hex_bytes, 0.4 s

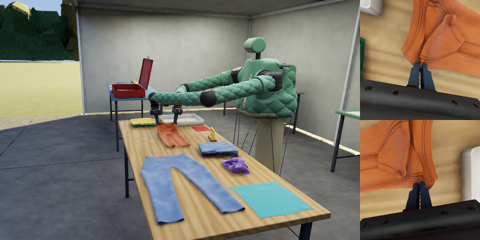R -26 561 2067, -13 99 -5, -31 0 95, 4. L -166 561 2025, 14 99 4, 30 0 -95, 5. Base. Camera 644, 1 25 97, 100 -3 0

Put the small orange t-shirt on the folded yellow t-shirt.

8687795B2800800800FFF84087D59A80E7E7801EFB800800800
